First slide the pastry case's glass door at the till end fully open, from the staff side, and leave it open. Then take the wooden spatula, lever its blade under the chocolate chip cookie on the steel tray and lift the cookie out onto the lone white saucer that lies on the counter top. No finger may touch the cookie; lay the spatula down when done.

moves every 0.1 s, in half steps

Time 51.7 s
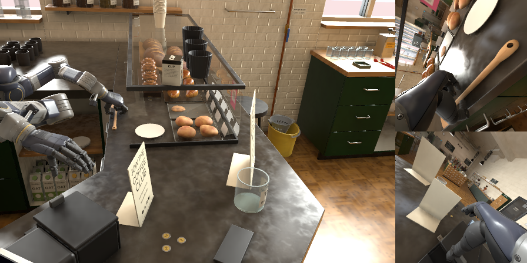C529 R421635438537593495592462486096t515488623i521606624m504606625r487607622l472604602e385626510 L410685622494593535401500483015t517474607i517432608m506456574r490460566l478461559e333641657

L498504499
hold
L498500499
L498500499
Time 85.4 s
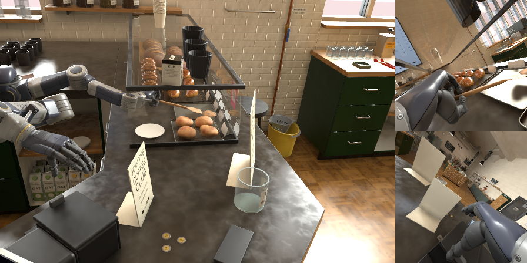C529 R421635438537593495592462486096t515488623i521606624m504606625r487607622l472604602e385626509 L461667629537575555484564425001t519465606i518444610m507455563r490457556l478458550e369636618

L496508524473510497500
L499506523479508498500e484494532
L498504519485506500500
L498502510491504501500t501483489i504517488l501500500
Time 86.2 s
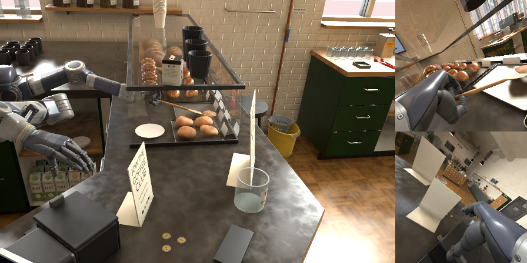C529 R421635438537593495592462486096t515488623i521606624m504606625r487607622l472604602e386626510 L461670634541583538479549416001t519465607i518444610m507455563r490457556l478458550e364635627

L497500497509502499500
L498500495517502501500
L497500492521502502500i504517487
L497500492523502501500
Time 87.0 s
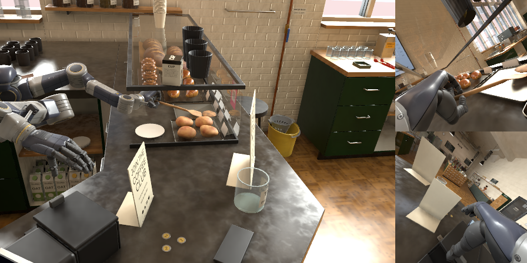C529 R421635438537593495592462486096t515488623i521606624m504606625r487607622l472604602e385626510 L462670632541571558475569432001t519465606i518444610m507455563r490457556l478458550e367637623

L507502499
L506500501
L506500501
L506500501t500483490i504518486
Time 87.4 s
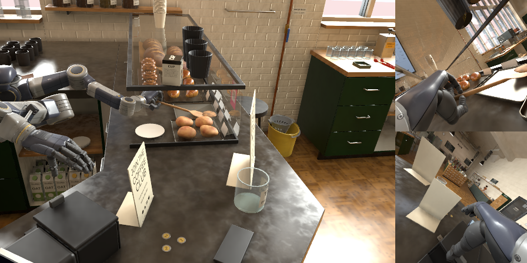C529 R421635438537593495592462486096t515488623i521606624m504606625r487607622l472604602e386626510 L464671632541569559475571434001t519465606i518444610m507455563r490457556l478458550e368638622

L504498500
hold
hold
hold
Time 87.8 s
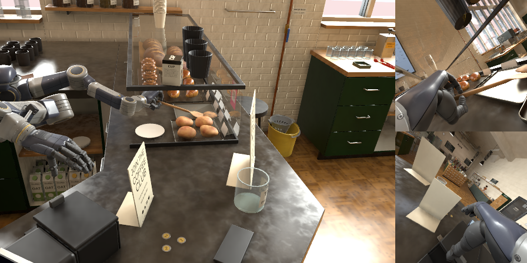C529 R421635438537593495592462486096t515488623i521606624m504606625r487607622l472604602e386626510 L464670632541569559475571434001t519465606i519444610m507455563r490457556l478458550e368639621

L494498493500494500500e507500483
L490496487500488500500e513500471
L492496483500484500500
L494496482500482500500
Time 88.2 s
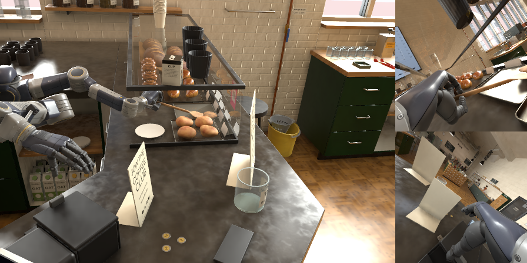C529 R422635438537593495592462486096t515488623i521606624m504606625r487607622l472604602e386626510 L463670629536569563481571432001t518466606i519444610m507455563r490457556l478458550e370639616

L499498487502484501500
L501500492502488501500
L504500495500492500500
L504500500
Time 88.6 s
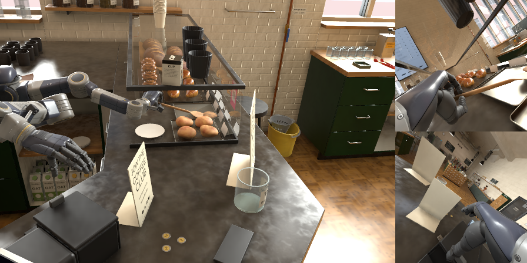C529 R421635438537593495592462486096t515488623i521606624m504606625r487607622l472604602e385626510 L464670628530569566487571431001t518466606i519444610m507455563r490457556l478458550e373642607

L502500501
Lt501484491i504518485
hold
hold
L502500501496504498500
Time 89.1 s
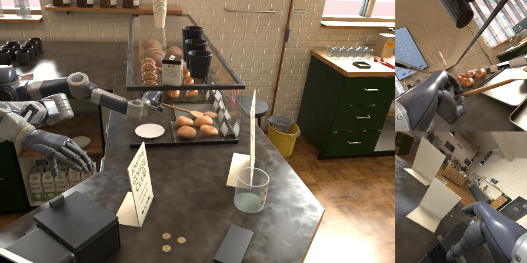C529 R421635438537593495592462486096t515488623i521606624m504606625r487607622l472604602e385626510 L464670628530569566487571431001t518466606i518444610m507455563r490457556l478458550e373642606

L502498501492504499500
L504500502487506499500
L504500502486506498500
L504500502482506497500
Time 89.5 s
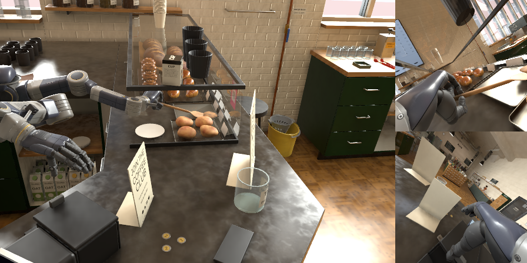C529 R421635438538593495592462486096t515488623i521606624m504606625r487607622l472604602e385626510 L464670628533574559485566426002t518466607i518444609m507455563r490457556l478458550e372641610

L504500502479508498500
L504500502479508498500
L504500502479506498500
L504498502482506497500
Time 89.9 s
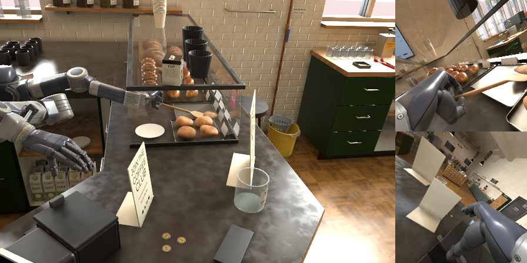C529 R421635438537593495592462486096t515488623i521606624m504606625r487607622l472604602e386626510 L465670627537581545483554417002t517467607i519445608m507455563r490457556l478458550e370639616

L504498502486506498500e491490516
L502500501492504499500
L503502499496502498500t503482489i504516488
hold
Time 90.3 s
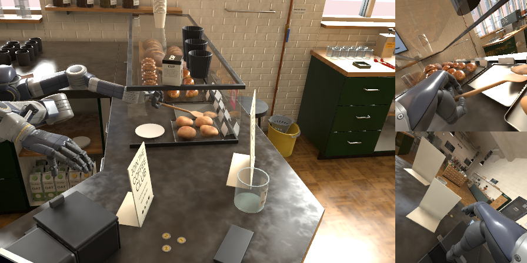C529 R421635438537593495592462486096t515488623i521606624m504606625r487607622l472604602e386626510 L465670627539584539482548414002t516467608i519445608m507455563r490457556l478458550e369637618

hold
L493498501
L484494506
L481488514500502500500
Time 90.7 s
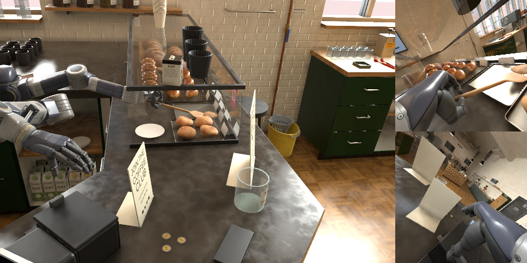C529 R422635438537593495592462486096t515488623i521606624m504606625r487607622l472604602e386626510 L464670627539584538481548414002t516467608i519445607m507455563r490457556l478458550e368637620

L483484519500504500500t504481488i504516490
L487488525
L495496528500504500500
L501506522
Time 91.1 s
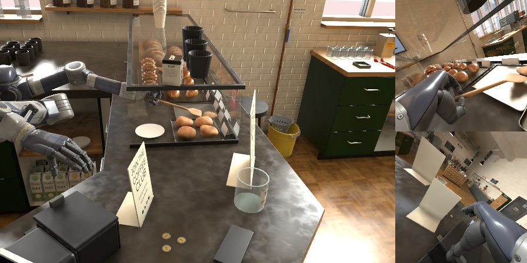C529 R421635438537593495592462486096t515488623i521606624m504606625r487607622l472604602e386625510 L462668633540584537479548415002t516467608i519445608m507455563r490457556l478458550e365635626

L503512512
L504508506
L506504501
L507502499
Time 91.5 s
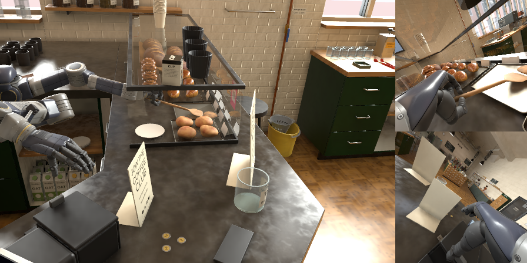C529 R421635438537593495592462486096t515488623i521606624m504606625r487607622l472604602e386626510 L464670635540584537479548415002t516467608i519445608m507455563r490457556l478458550e366637626

L507500499
L504498500
hold
Lt504481487i503515490
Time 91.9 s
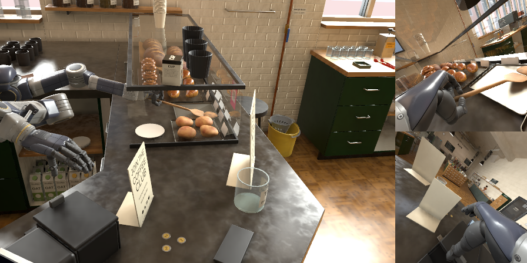C529 R421635438537593495592462486096t515488623i521606624m504606625r487607622l472604602e386626510 L465670635540584537479548415002t516467608i519445608m507455563r490457556l478458550e366637625

hold
L500500500499502497500
L503496499499502493500
L507492499499500491500
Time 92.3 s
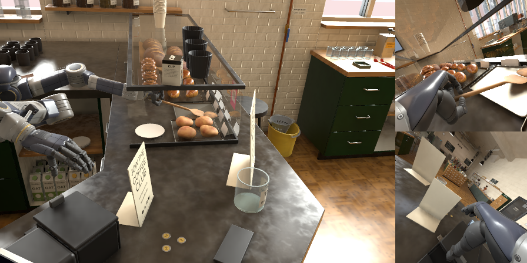C529 R421635438537593495592462486096t515488623i521606624m504606625r487607622l472604602e386626510 L465669635542583537480548415002t517467608i519445608m507455563r490457556l478458550e366637625

L506494496501500494500
hold
hold
hold
L505494489512500498500e508494482
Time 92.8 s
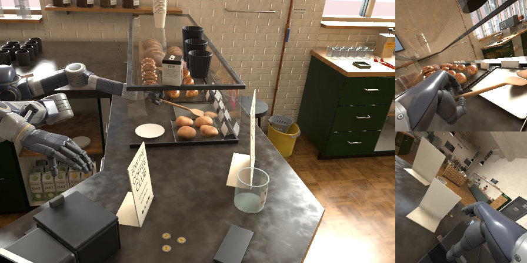C529 R421635438537593495592462486096t515488623i521606624m504606625r487607622l472604602e386626510 L465669635543582537480549415002t516467608i519445608m507455563r490457556l478458550e366637625

L506488481527500498500
L508484477533502499500
L506484476535502500500
L505486478537502500500
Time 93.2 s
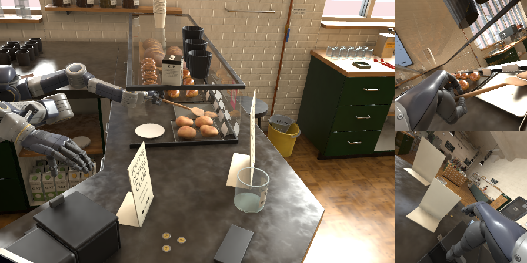C529 R421635438537593495592462486096t515488623i521606624m504606625r487607622l472604602e386626510 L465666631542573554478566428002t516467608i519446608m507455563r490457556l478458550e369636619

L507488479534500502500t505480486i503514491
L508494482529494499500
L507500483523486497500
L508504491514480497500
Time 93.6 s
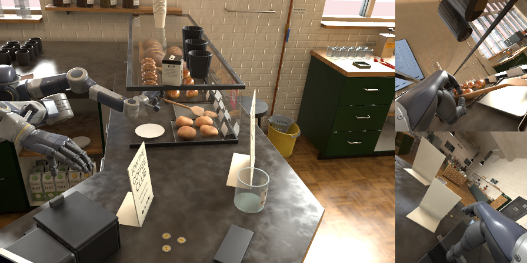C529 R421635438538593495592462486096t515488623i521606624m504606625r487607622l472604602e386626510 L466663628537560571480580443002t516467608i519445609m507455563r490457556l478458551e372640610

L509506499506480496500
L506510511496486494500
L503510519489490491500i504516488
L498510519480490491500t501487493i503514491
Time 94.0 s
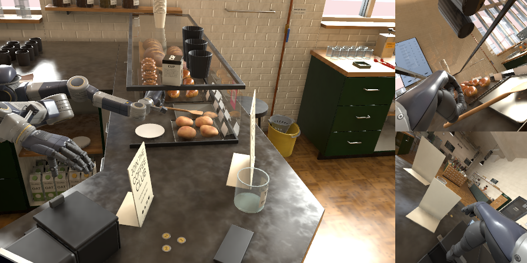C529 R422635438537593495592462486096t515488623i521606624m504606625r487607622l472604602e386626510 L468665630530560574490579439000t518460604i520450606m507455563r490457556l478458550e375645601

L495506511470492489500
L492500508473494491500
L492498503487496495500t502485492i503514490
L495500502
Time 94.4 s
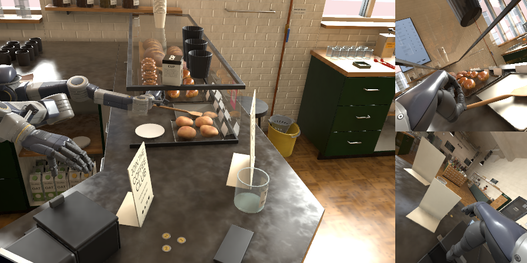C529 R421635438537593495592462486096t515488623i521606624m504606625r487607622l472604602e386625510 L467667631531570564497568427000t518460605i520450607m507455563r490457556l478458550e375644600

hold
Lt502487493i503512492m500499498r499499499l500499499
Lt501492496i502507495m500499497r499499498l500499498
Lt500498499i501502498
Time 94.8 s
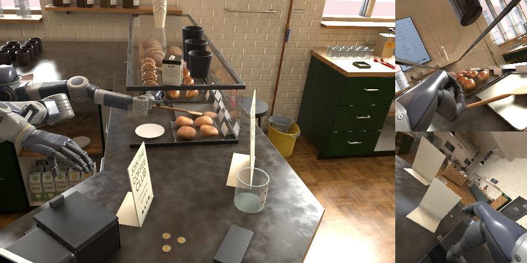C529 R421635438537593495592462486096t515488623i521606624m504606625r487607622l472604602e386625510 L467667631531570564497568427000t518459605i519450608m507454561r490456555l478457550e375644600

Lt500501500i501499499m499500500r500500499l500501500
Lm500501504r500501502l501501503
Lt500501500i500499500m500501504r500501502l501501503
Lt500506506i498492509m500501504l500501501
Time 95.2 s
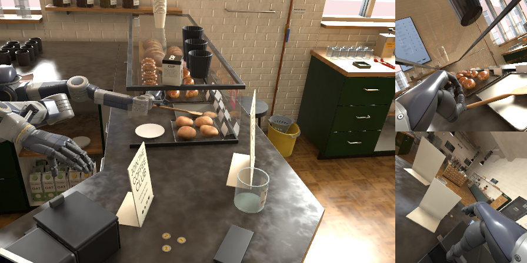C529 R421635438537593495592462486096t515488623i521606624m504606625r487607622l472604602e386625510 L467667631531570564497568427000t518461605i520448608m507455563r490457556l478458551e375644600

Lt497523517i496472518m500501505r500500503l500501501
Lt498541519i495458517m500502507r500501504l501501504
Lt497544511i497456506m500501508r500502507
Lt500531502m500500506r500501504l501501506
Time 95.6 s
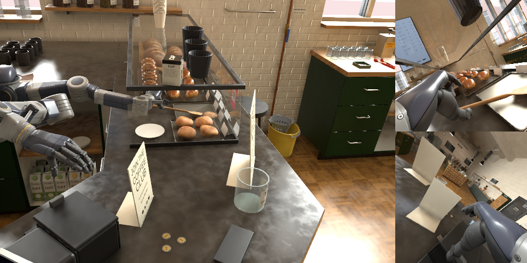C529 R421635438537593495592462486096t515488623i521606624m504606625r487607622l472604602e386625510 L467667631531570564497568427051t515498625i515407627m507457570r490458560l479460554e375644600

Lt500515498i501487497m500499504l500500503
Li500495499r500500502l500500503
Ll500500502
Li500501500r500500502
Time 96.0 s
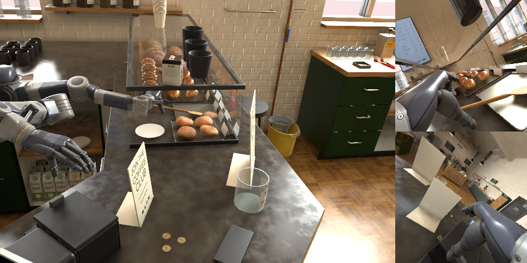C529 R421635438537593495592462486096t515488623i521606624m504606625r487607622l472604602e386625510 L467667631531570564497568427072t516512623i515394624m507456574r490459564l478460558e375644600

L493500506496504498500t500488502i500507502r500501502l501501501
L490504513487510495500t500483501i500512501
L485508524479516493500i500511500
L483508530475520492500t500489500
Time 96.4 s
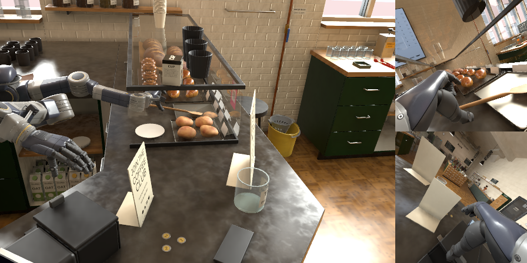C529 R422635437537593495592462486096t515488623i521606624m504606625r487607622l472604602e386625510 L466668633537574555494562421050t516497624i515408626m507456574r490460566l479461559e372641612

L483510530472522490500t500487500i500508499
L483510530472522490500t499485500i499512500
L483510530472522490500i500513500
L484512528471522492500t500490500i500512500e450500572
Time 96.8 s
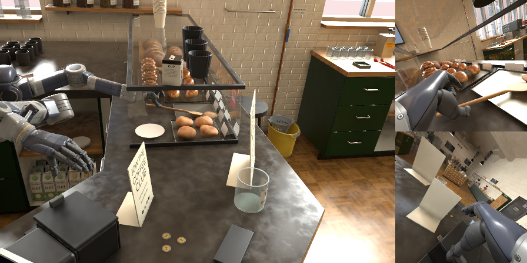C529 R421635438537593495592462486096t515488623i521606624m504606625r487607622l472604602e386625510 L463671639551580531484545412030t515483624i515420625m507456574r490460566l479461559e362640633

L485510526475522492500t500492500i500512500
L489506521479518493500t500501500i500503500
L492504514484512496500t501491498i501512498m500500498r500500499l500500499
L495502507t500497500i500504500m499500500r500500501l500500501
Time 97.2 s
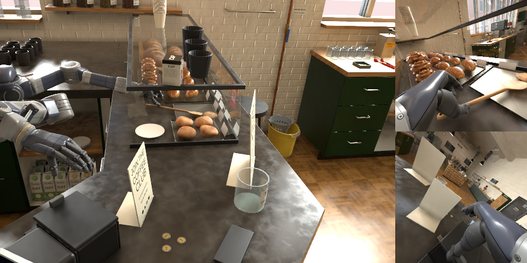C529 R421635438537593495592462486096t515488623i521606624m504606625r487607622l472604602e386626510 L462673643557581512475532409021t515478624i515429625m507456574r490460566l479461559e352641644

Lt501491498i501510498m500500499r500500499l500500499
Lt499502501i499498501m500500501r500500501l500500501
Lt500495499i500505499r500500499l500500499
L496498498t501488497i502512497m500500497r500499498l500500498
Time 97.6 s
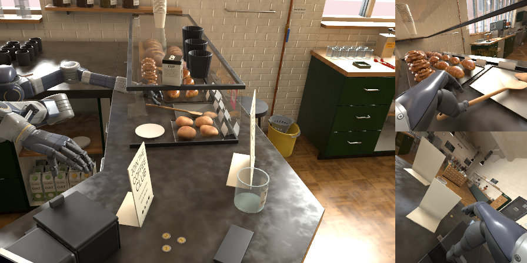C529 R421635438537593495592462486096t515488623i521606624m504606625r487607622l472604602e386626510 L461673643558581510474531409012t515472624i515435625m506456574r490460566l479461559e352641644

Lt500501501i500498501m500500501r500500501l501500500
L502504496495496502500r500500501l500500501
L505510493490492504500t499509502i498490502m500500502
L506516492490490504500
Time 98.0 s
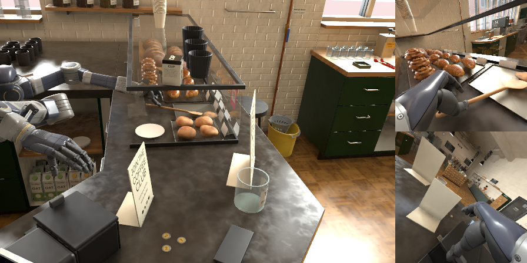C529 R421635438537593495592462486096t515488623i521606624m504606625r487607622l472604602e386626510 L462675642556582509476526407012t515472624i515434626m507456574r490460566l478461559e354642643

L503518493490492504500
L500518496490496502500
L498520499493498501500
L497518501495500502500
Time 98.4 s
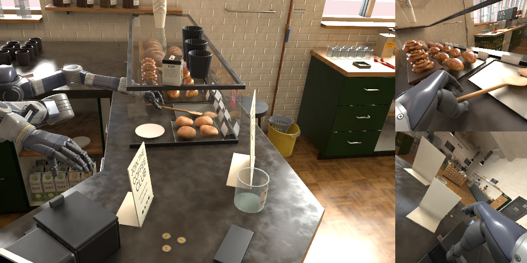C529 R421635438537593495592462486096t515488623i521606624m504606625r487607622l472604602e386626510 L463679641554584505479519404014t515473624i515433625m507456574r490460566l478461560e356644641

L498514499495500502500
L497508501
hold
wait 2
Lt499496500i500504500
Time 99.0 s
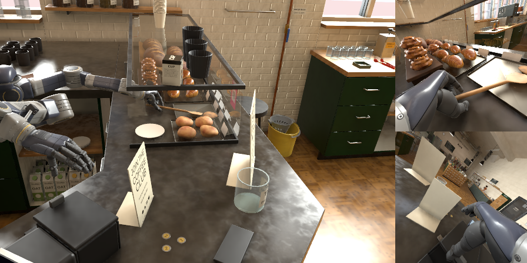C529 R421635438537593495592462486096t515488623i521606624m504606625r487607622l472604602e386626510 L463681641553585503479517404013t516473624i515433625m507456574r490460566l478461560e356645641

hold
Li500504500
Lt499497500i500505500
Lt499497500
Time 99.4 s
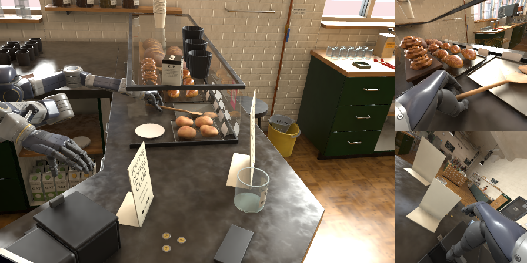C529 R421635438537593495592462486096t515488623i521606624m504606625r487607622l472604602e386626510 L463681641553585503479517404007t516469624i515438625m507456574r490460566l478461560e356645641

Li500505500
Lt499497500i500505500
Lt499497500i500505500
Lt499497500i500505500
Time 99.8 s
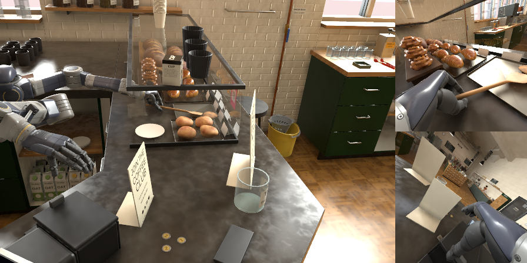C529 R421635438537593495592462486096t515488623i521606624m504606625r487607622l472604602e386626510 L463681641553585503479517404001t516466624i516443626m507456574r490460566l478461560e356645641

Lt500496500i501506500
Lt500497499i501505498
Lt501485495i503516493m500500498r500500498l501500498
Lt502478491i504521489m500500497r500500497
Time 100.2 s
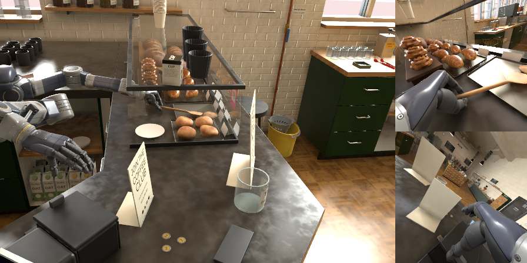C529 R421635438537593495592462486096t515488623i521606624m504606625r487607622l472604602e386626510 L463682641553585503479517404000t516464624i517448625m507456574r490460565l478461559e356645641

Li503518491m500500497r500500497l501499497
Lt501485494i502513494m500500497r500500497
Lt502484494i502514494m500500497r500500497l501500498
Lt502483493i501516492m500500497l500500498
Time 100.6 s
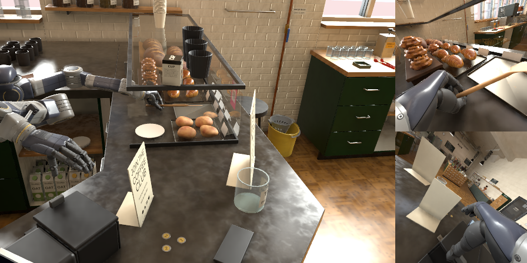C529 R421635438537593495592462486096t515488623i521606624m504606625r487607622l472604602e386626510 L463682641553585503479517404000t516460623i522452624m507456570r490460562l479460556e356645641

Lm500500497r500500497l500500498
Li502517492m500500497l500500498
Lm500500497r500499497l500499498
Lm500500497l500499498
